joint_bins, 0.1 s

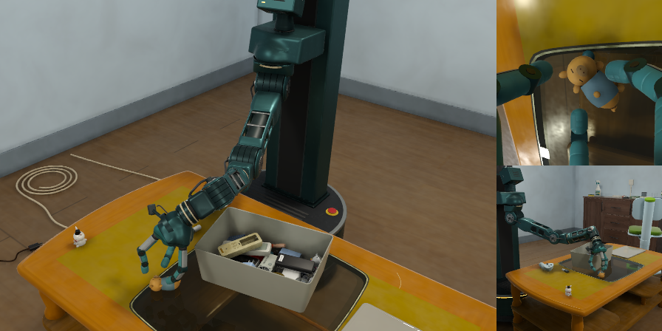R joints -23 65 44 -49 -71 -123, 748 151 58, 33 -17 -93, -77 52 -37, 56, tips 0 -36 152, 31 18 152, -32 18 152. Torso joints 121. Camera 1376 888 905, -69 -52 -50, -61 79 2

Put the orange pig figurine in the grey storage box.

129 128 121 126 133 133 96 128 128 128 128 128 128 128 128 128 128
